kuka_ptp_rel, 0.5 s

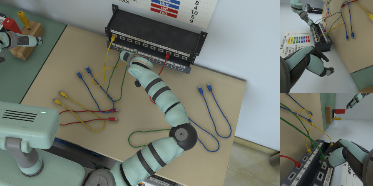R joints 112 69 -87 100 98 -40 -23, 635 -129 209, 69 -11 -72, 14 99 -2, 4, tips 13 26 104, 14 49 105, 6 38 53. L joints 122 99 -94 120 106 -47 -20, 541 264 245, 63 22 -74, -33 94 0, 13, tips 13 -21 104, 13 -58 105, 6 -36 62. Torso joints 178. Base. Camera 23 -345 1219, 41 11 -91, 33 -94 3

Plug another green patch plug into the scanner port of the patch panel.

R: PTP_REL {A1 -4.48, A2 -3.54, A3 4.54, A4 -9.28, A5 14.39, A6 -1.47, A7 -20.01}
R: GRIP(0.0)
L: PTP_REL {A1 0.07, A2 0.15, A3 0.03, A4 0.19, A5 -0.03, A6 -0.07, A7 0.11}
L: GRIP(13.3)
